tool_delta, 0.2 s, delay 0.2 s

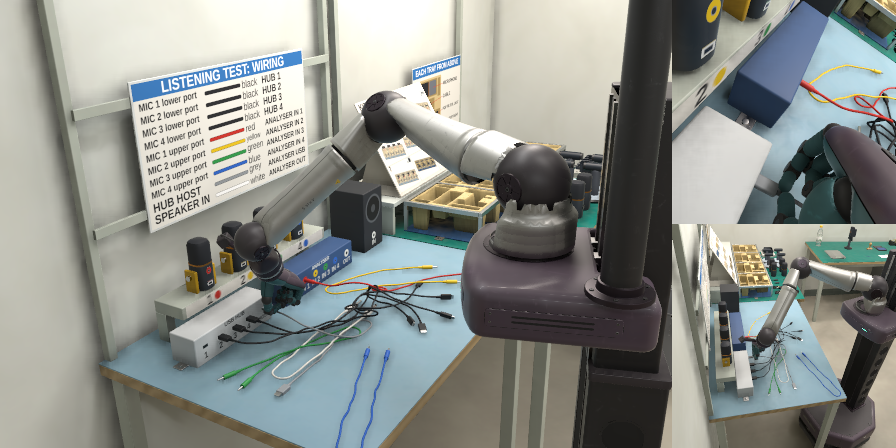R -162 697 1311, -16 99 0, 56 9 82, 0, tips 14 38 107, 19 52 109, 7 45 63, -10 43 56, -22 42 51. Base. Camera 729, -2 35 94, 100 4 0

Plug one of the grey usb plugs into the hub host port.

R501500500500500500500t503495501i499509498m499497507r500499506l501498507 B500500500
